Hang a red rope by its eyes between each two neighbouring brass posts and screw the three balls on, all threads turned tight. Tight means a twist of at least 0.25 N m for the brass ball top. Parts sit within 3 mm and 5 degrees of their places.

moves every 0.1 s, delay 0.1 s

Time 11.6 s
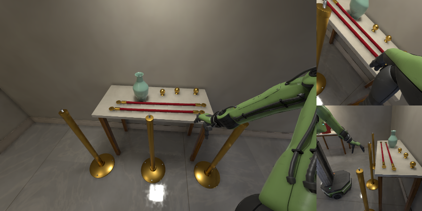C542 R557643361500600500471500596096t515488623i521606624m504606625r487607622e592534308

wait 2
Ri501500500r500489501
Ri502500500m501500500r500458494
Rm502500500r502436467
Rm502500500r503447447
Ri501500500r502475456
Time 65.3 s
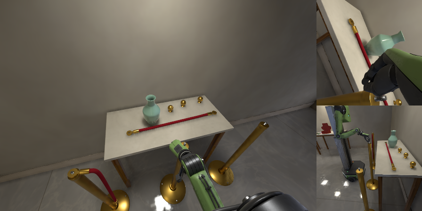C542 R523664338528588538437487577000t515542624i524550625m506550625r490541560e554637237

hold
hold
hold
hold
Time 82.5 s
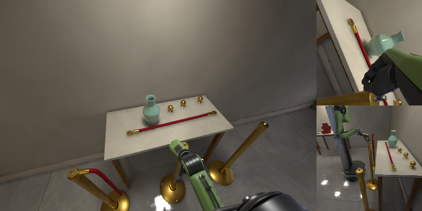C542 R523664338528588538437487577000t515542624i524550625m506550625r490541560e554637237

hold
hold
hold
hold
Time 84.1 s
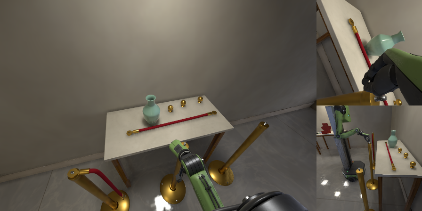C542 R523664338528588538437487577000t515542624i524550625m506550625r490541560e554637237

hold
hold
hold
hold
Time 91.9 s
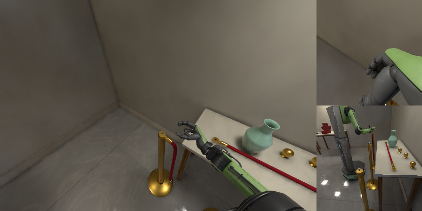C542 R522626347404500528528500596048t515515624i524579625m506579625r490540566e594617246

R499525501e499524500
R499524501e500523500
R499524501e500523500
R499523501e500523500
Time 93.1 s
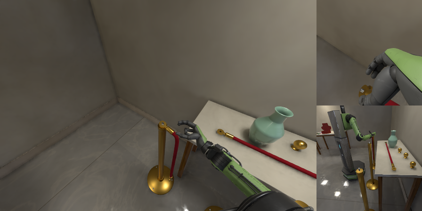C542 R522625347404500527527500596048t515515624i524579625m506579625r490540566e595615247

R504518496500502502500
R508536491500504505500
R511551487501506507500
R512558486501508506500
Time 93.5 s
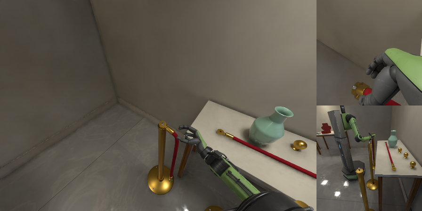C542 R525637345405494532532501595048t515515624i524579625m506579625r490540566e587622241

R514563485501508504500
R514563485501508502500
R514564484501508500500
R514563484500508498500
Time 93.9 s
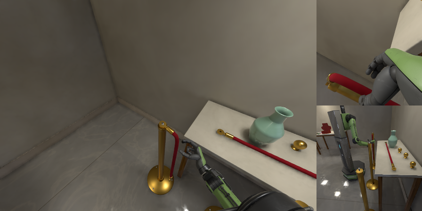C542 R530660340410490542542501591048t515515624i524579625m506579625r490540566e576629237

R513558486499507496500
R512552488498506495500
R510543489497505495500
R508532492497504495500
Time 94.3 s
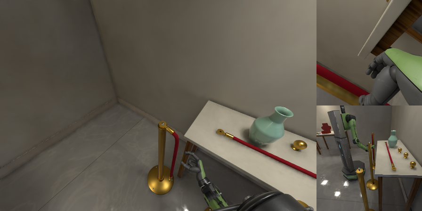C542 R536685334414496551551500586048t515515624i524579625m506579625r490540566e563635242

R504518495
R502506499499501498500
R501501500499500499500
hold
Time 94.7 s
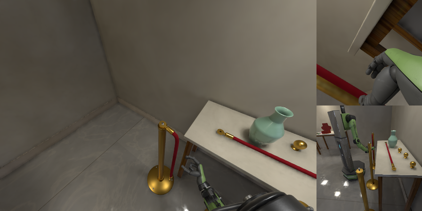C542 R537690333415499553553500585048t515515624i524579625m506579625r490540566e562636244

hold
R500501500
R500504500e500505499
R499508500e500509499
R500512500e500513499
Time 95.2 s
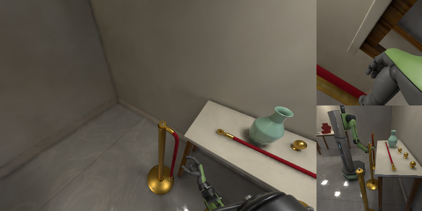C542 R537690333415499553553500585048t515515624i524579625m506579625r490540566e562636244

R500515500e500515500
R500518500e500519500
R499521500e499521501
R500524500e498523503
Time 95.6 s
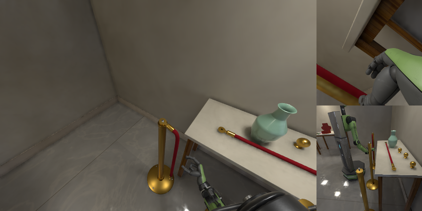C542 R537690333415500553553500585048t515515624i524579625m506579625r490540566e562636244

R500527500e496524505
R500528501e497524504
R499525501e498524502
R499523500e499523500
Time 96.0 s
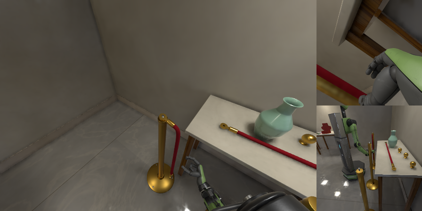C542 R537691333416499554554500584048t515515624i524579625m506579625r490540566e561637245

R500524500e499523500
R500524500e500523501
R500525501e499524502
R500525500e499523501
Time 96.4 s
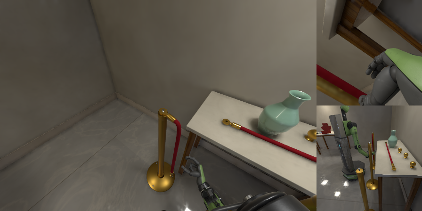C542 R537691333415499553553500585048t515515624i524579625m506579625r490540566e561636245

R499524500e499523500
R500524500e500523500
R500524500e499523501
R500524500e499523501
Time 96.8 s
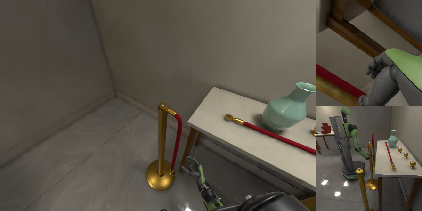C542 R537691333416499554554500584048t515515624i524579625m506579625r490540566e561636245

R500525500e499523501
R500523500e500523500
R499523500e500523500
R500524500e499523500
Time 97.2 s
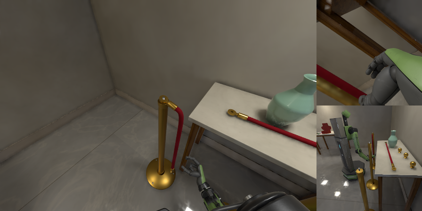C542 R537691333416499554554500584048t515515624i524579625m506579625r490540566e561636245

R500525500e499524502
R500525501e499524502
R500523500e500523500
R500523500e500523499
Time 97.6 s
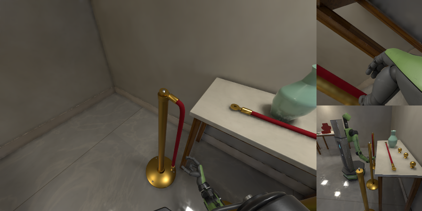C542 R537691333416499554554500584048t515515624i524579625m506579625r490540566e561636245

R500523500e500523500
R499525500e498524502
R499525500e499524501
R500524500e500523500
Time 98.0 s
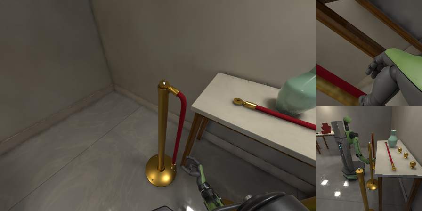C542 R537691333416499554554500584048t515515624i524579625m506579625r490540566e561638245

R500523500e500523500
R500524500e500523501
R500524500e499523501
R500525500e499523501
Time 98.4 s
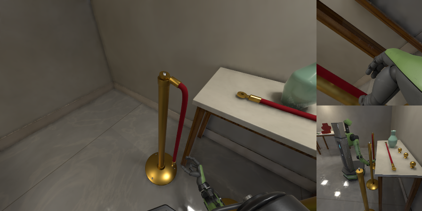C542 R537691333415499553553500585048t515515624i524579625m506579625r490540566e561637245

R500524500e499523501
R500524501e499524501
R500523501e500523500
R500523500e500523499
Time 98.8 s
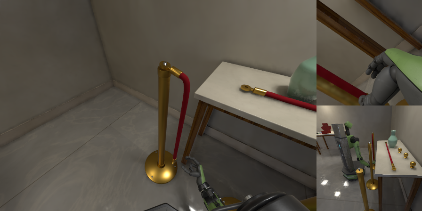C542 R537691333416499553553500585048t515515624i524579625m506579625r490540566e561636245

R500521500e502522497
R500518500e503521496
R500514500e502517497
R500511499e501512499
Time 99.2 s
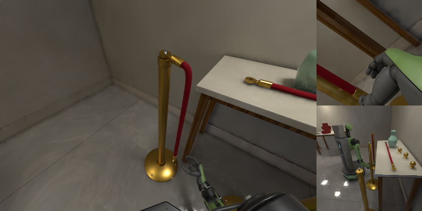C542 R537690333415499553553500585048t515515624i524579625m506579625r490540566e562636244

R500507500e500507500
R500505500e500504500
R500502500e500501500
hold
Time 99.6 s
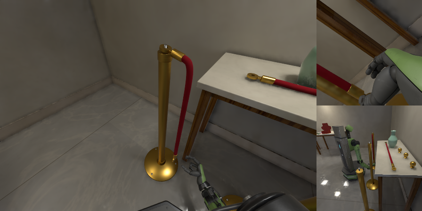C542 R537690333415500553553500585048t515515624i524579625m506579625r490540566e562636243

hold
hold
R493499505500501500500t500503500i500496500m500496500
R485499510t500506499i500498500m500497499
R480498513500502500500t500503500i500498500m500497500
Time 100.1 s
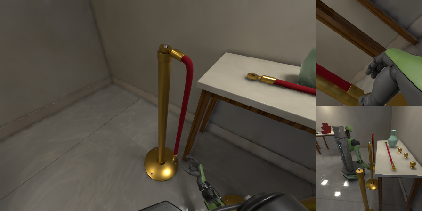C542 R536690333415500553553500585047t515516624i524578625m506578625r490540566e562636244

R479499513500502500500t500506499i500498500m500497499
R480498514t501512499i500494500m500494499r500500497
R482499512500502500500t500502500i500499500m500499500r501500500
R485499510t500496501m500502501r500500501
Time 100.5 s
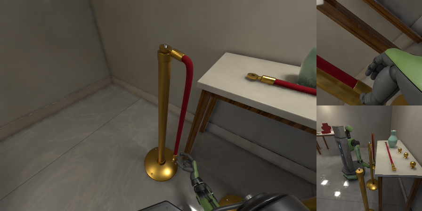C542 R528689339417499555555500583035t515523623i524574625m506573624r490540565e556638245

R488499508r500500502
R494499505
R498499502t500498500
R500500500
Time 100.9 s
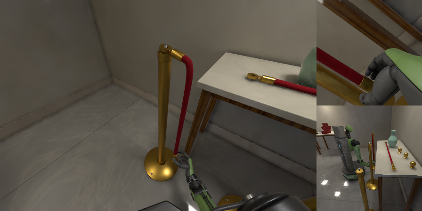C542 R523689342417499556556500583040t515520624i524575625m506575625r490540566e553639247

hold
Rt500504500i500497500m500496500
Rt500505500i500496500m500495500
Rm500495500
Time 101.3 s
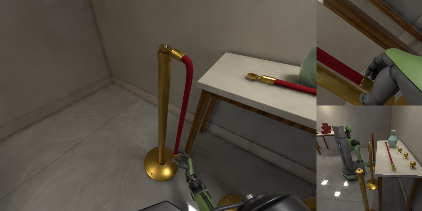C542 R523689342417499556556500583035t515522624i524573625m506572625r490540566e553639247

Rt500504500i500496500m500495500
Rt500503500i500496500m500495500
Rt500503500i500496500m500495500
Rt500503500i500496500m500495500
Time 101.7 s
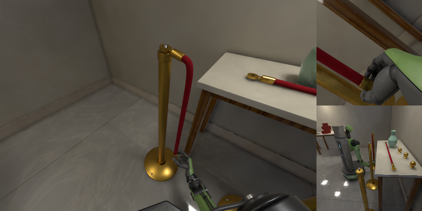C542 R523689342417499556556500583026t515526624i524568625m506566626r490540566e553639247

Rt500499500i500496500m500499500
Ri500496500
Ri500496500
Rt500505499i500499500m500497499
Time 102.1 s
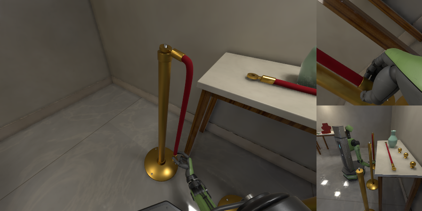C542 R523689342417499556556500583026t515524624i524565625m506565626r490540566e553639247

Rt501514497i499497499m500493498r500500498
Rt502521494i499494497m500490496r500500497
Rt502521494i499492497
Ri499491497m499489496r500500497
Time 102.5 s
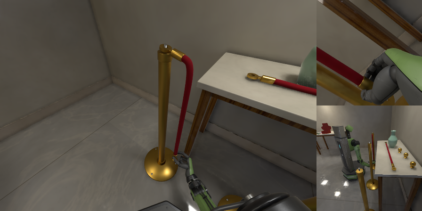C542 R523689342417499556556500583022t515527624i524565625m507564625r490540564e553639247

Rt501519495r500500497
hold
Rr500500497
R501499499499500499500
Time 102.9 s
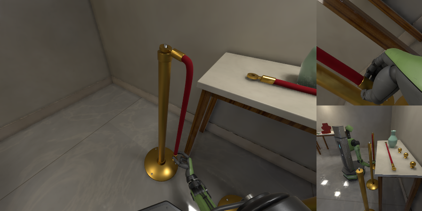C542 R523689342417499556556500583022t515527624i524564625m506564625r490540561e553639247

R505496497498499497500
R510492495496499494500r500501497
R514489494493498491500
R516486493492497488500
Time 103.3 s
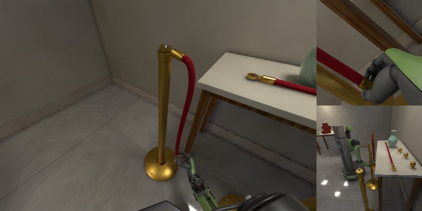C542 R526686341417510555555501584022t515527624i524564625m506564626r490541557e559636240

R516485492491497486500r500501499
R515485492490497486500
R514486493489498486500
R513487494489498485500
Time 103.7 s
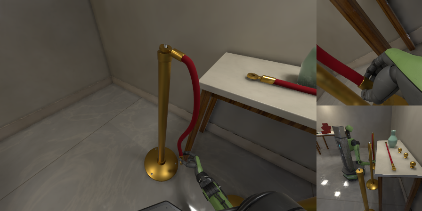C542 R532682337418531549552502585022t515527624i524564625m506564626r490542556e570631234

R512488495490498484500
R511488495490498484500
R510488495490499485500
R510489495490500485500
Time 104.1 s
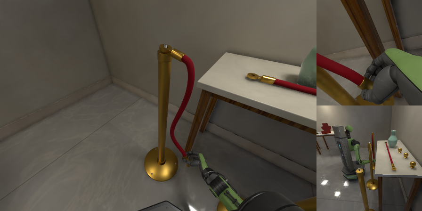C542 R538678335427555540550503587022t515527624i524564625m506564626r490542556e582624231

R510490495489501485500
R510489495489503485500
R510489495489504485500
R511489494489505485500
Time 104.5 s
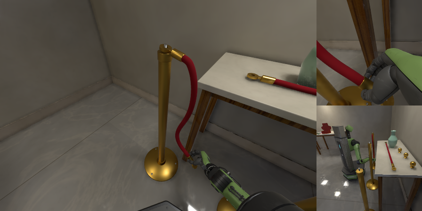C542 R542674332442575532553505584022t515527624i524564625m506564626r490542556e590618233

R512489494489507486500
R512489493489509487500
R512489493489510488500
R513489493489510489500
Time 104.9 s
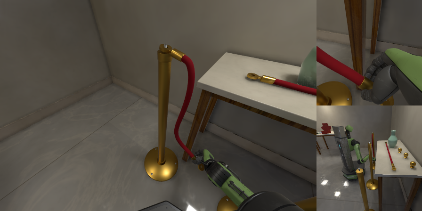C542 R548670329461589524563507577022t515527624i524564625m506564626r490542556e592617236

R513489493489511490500
R513489493490511491500
R512490494491509492500
R510492495493507494500
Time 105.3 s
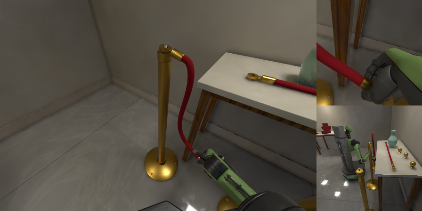C542 R554666326477596515575508566022t515527624i524564625m506564626r490542556e589620240

R506495497496504496500
hold
hold
hold
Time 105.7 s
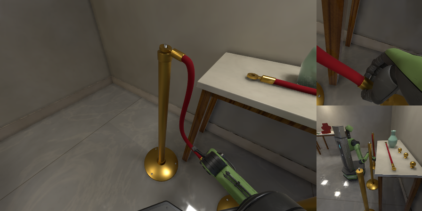C542 R556665325482598511578507562022t515527624i524564625m506564626r490542556e588621243

hold
hold
hold
hold
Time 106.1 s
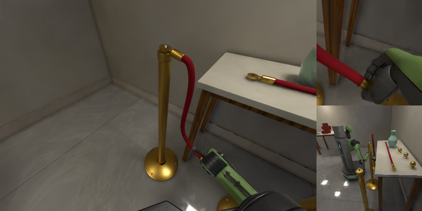C542 R556665325482598511578507562022t515527624i524564625m506564626r490542556e588621243

hold
hold
hold
hold
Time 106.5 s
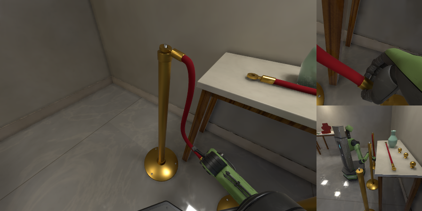C542 R556665325482598511578507562022t515527624i524564625m506564626r490542556e588621243

hold
Rt503519495m500488495r500501499
hold
hold
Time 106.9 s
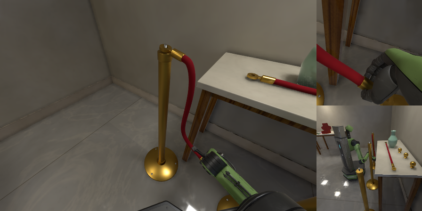C542 R556665325482598511578507562022t515527624i524564625m507564626r490543556e588621243

R500497500
R500494500e499495500
R499490500e499490500
R499485500e499485500
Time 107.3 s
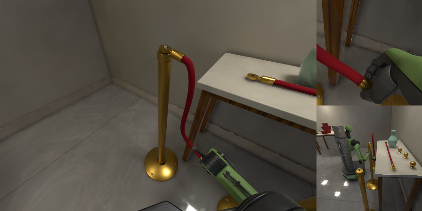C542 R556664325482598511578507562022t516527624i524564625m507564626r490543555e588622243

R500482500e499482500
R500477500t500519494m499489495e500479501
R500474500e501478501
R500472500e501477502
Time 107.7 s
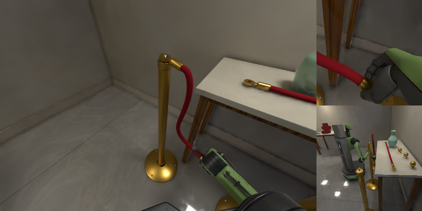C542 R556664325482598511578507562022t516527624i524564625m507564625r490543555e588621243

R500474500e500477501
R500475500e500477501
R501477500e500477500
R501476500e500477500
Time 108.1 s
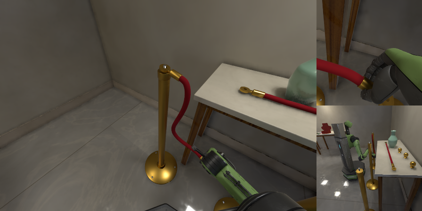C542 R556663325483598511578507562022t515527624i524564625m507564625r490543555e588622243

R500476500e500477500
R500475500e500477500
R500476500e500477500
R500476500e500477500
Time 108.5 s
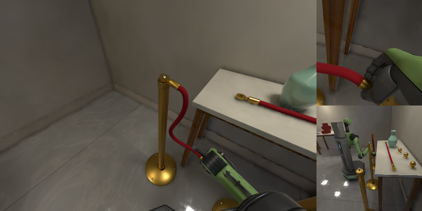C542 R556663325483598511578507562022t515527624i524564625m507564625r490543555e588622243

R500476500e500477500
R500475500e500477500
R500475500e500477500
R500475500e500477500
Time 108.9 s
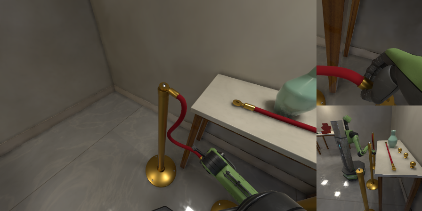C542 R556663325483598511578507562022t515527624i524564625m507564625r490543555e588622243

R500476500e500477500
R500476500e500477500
R500475500e500477500
R500475500e500477500
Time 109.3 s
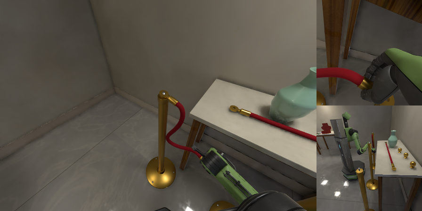C542 R556663325483598511578507562022t515527624i524564625m507564625r490543555e588621243

R500475500e500477500
R500476499e500477500
R500475499e500477500
R500476500e500477500
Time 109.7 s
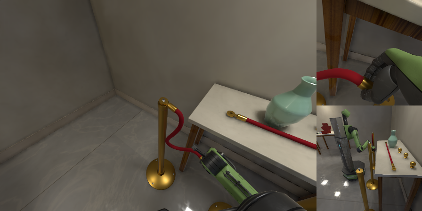C542 R556663325483598511578507562022t515527624i524564625m507564625r490543555e588621243

R500476500e500477500
R500477500e500477500
R500478500e500477499
R500482500e499478499
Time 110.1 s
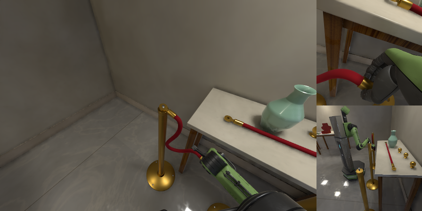C542 R556664325482598511578507562022t515527624i524564625m507564625r490543555e588621243

R500486500e499484499
R500491499e499490499
R500495500e499496500
Ri499492498
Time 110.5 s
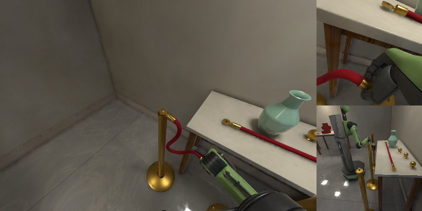C542 R556665325482598511578507562022t515527624i524564625m507564625r490543555e588621243

R499498500
hold
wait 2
R499498500
R499495500e499495500
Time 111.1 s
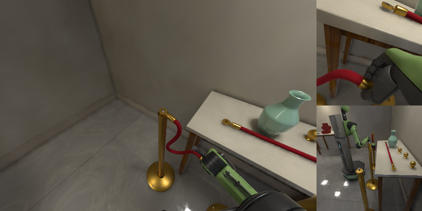C542 R556665325482598511578507562022t515527624i524564625m507564625r490543555e588621243

R499490500e499490500
R500486500e500485500
R500482500e500482500
R500478500e500479500
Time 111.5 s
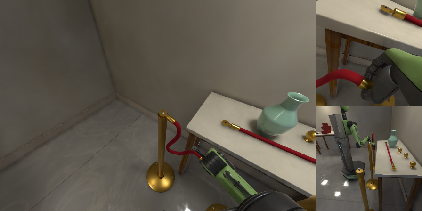C542 R556664325482598511578507562022t515527624i524564625m507564625r490543555e588620243

R500475500e500478501
R500471499e501477502
R500472499e501476501
R500474500e500477501
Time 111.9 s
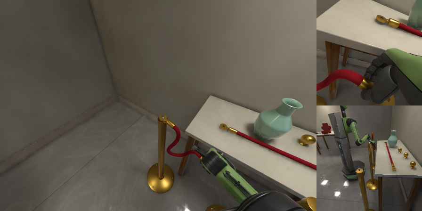C542 R556663325483598511578507562022t515527624i524564625m507564625r490543555e588621243

R500476500e500477500
R500476500e500477500
R500476500e500477500
R500476500e500477500
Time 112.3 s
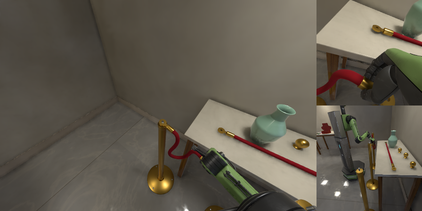C542 R556663325483598511578507562022t515527624i524564625m507564625r490543555e589621243

R500476500e500477500
R500476500e500477500
R500476500e500477500
R500475500e500477500
